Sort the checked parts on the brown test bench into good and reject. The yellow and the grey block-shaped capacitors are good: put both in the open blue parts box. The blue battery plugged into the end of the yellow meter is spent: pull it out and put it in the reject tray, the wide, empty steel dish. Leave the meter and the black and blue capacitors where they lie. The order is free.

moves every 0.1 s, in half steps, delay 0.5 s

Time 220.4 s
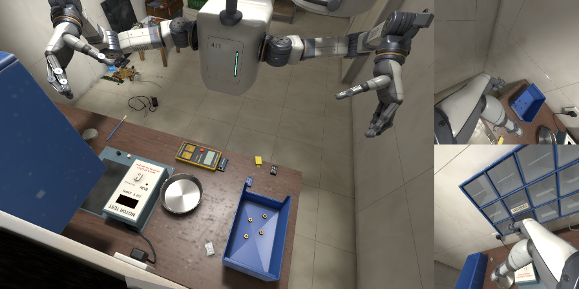C554 R426584355573545449440506420096t515488623i521606624m504606625r487607622l472604602e402616441 L588599341425556464439463570096t515512623i521394624m504394625r487393622l472396602e623606427

hold
Lm500502500
Li498500500m500519499r500511501l500502501
Li496500500m500544485r500542494l502524507
Li495500500m502555462r502564467l506554496
Lm502541456r503551448l507561468
Li498500500r502524456l505539455
Lr501504479l501511465
R500500500 Lm500501493l500499483
Lr500500498
Rm500498500 Lr500499496l501500497
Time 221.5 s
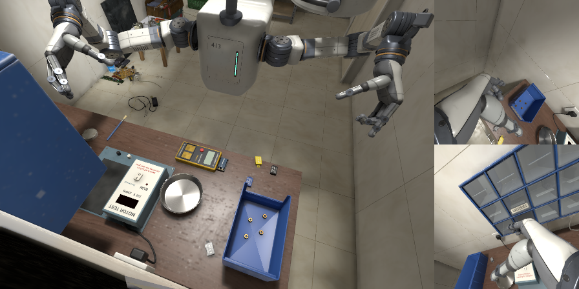C554 R426584355573545449440506420096t515488623i521606624m504606625r487607622l472604602e402616441 L588599341426556464439463570076t515512623i517395624m505447600r488449603l476437606e623606427

Ri498500500m500481499r500489501l500498501 Lr500499496
Ri496500500m500456485r500458494l502476507 Lr500500498
Ri495500500m502445462r502437467l506446496 Lr500500499
Rm502458456r503449447l507439468
Ri498500500m502482469r502476456l505461455
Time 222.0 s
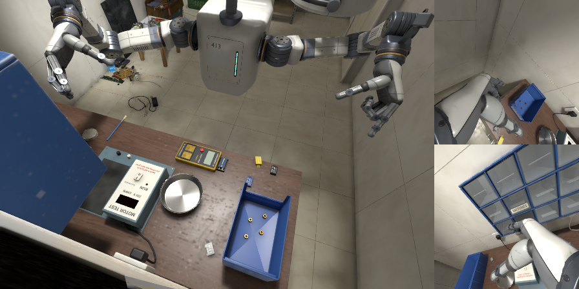C554 R426584355573545449440506420096t515488623i521606624m504606625r487607622l472604602e402616441 L588599341426556464439463570072t515512623i516395624m506456575r490461570l478461561e623606427

Rr501496479l501489465
Rm500499494l500501483
Rt500501500i500499500m500500495r500501495 Lt500499500i500501500
R511512501500498500500t500511501i500489501l501500497 L488512503500502500500t500488501i500511501
R528532503501496502500t500514501i500488501 L473528508498506499500t500488501i500512501
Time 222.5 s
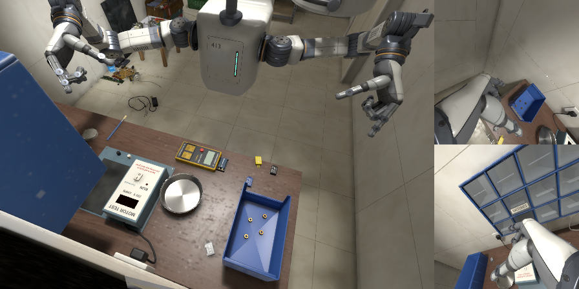C554 R426584355573545449440506420072t515488623i516604624m506545585r490540581l478542587e402616441 L588599341425556464439463570072t515512623i516395624m506457575r490460567l479461560e623606427

R549558505502492506500t500515501i500485501 L451548512493514498500t500485501i500515501
R566576506503488510500t500513500i500486500 L433568515491522498500t500487500i500514500
R575588508503484512500t500513500i500487500 L421580516491528496500t500487500i500513500
R579592507504482513500t500513500i500488500 L418582517488534495500t500492500i500507500m500500499r500500499l500500499
R579592507503480512500t500512500i500488500 L418582519486538496500t501475497i501523497m500500497r500500497l500500498
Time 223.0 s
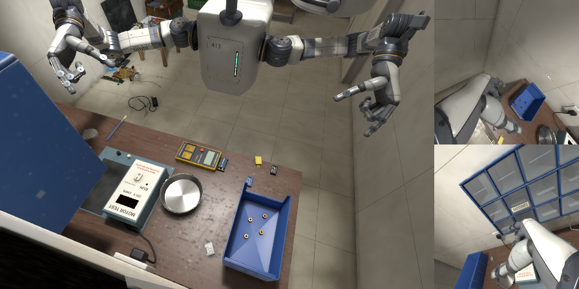C554 R428586355573545450441505419062t515494624i516598625m506544575r490540566l479539560e402617442 L586601341425556465439464571061t515506624i516402625m506457575r490460567l479461560e623606428

R579590507503476510500t500510500i500488500e505516503 L419582516486540496500t500494500i500507500m500500499r500500499l500500499e501514496
R579592507500476508500t500509500i500495500e508534500 L419584516486542496500t501479496i501520496m500500498r500499498l500500498e503512481
R577592507497476505500t500507500i499496500e510528497 L418582517485544498500t499510501i499489501m500500502r500500501l500500501e503508466
R579594507499476504500t500503500i499497500e516546489 L416584518483544499500
R577590507500476508500t500500499i500498500e523558477 L418584517485542498500r500500502
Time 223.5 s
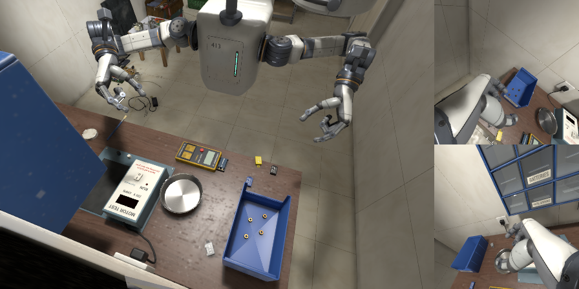C554 R447609357574554461452502412031t515515624i516578625m506544574r490540566l479539560e402623448 L566621346420556479458473587034t515487624i516420625m506457574r490460566l479461559e623609435

R581592506503478512500t500509498i501490498m500500498r500500498l500500498 L417584515486540496500
R580592504502480516500t500501500i500498500m501500500r500499500l500500499 L419584515486538496500
R570582505502482516500t501508499i501492498m500500499r500500499l500500499 L429576514488530495500
R553564504501488512500t500497501i499504501m500500501r500500501l500500501 L445562511491520496500
R543554505503492510500 L455552511493516498500
